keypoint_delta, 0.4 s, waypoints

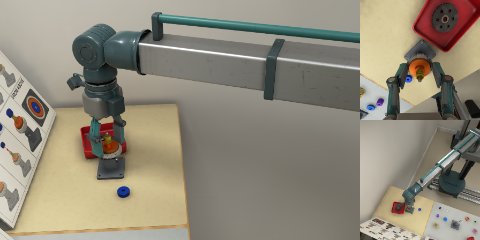R -164 561 781, 0 100 0, 62 0 78, 52. Camera 634, -1 54 84, 100 1 0

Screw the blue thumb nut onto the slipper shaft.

R506449485501500500502499499
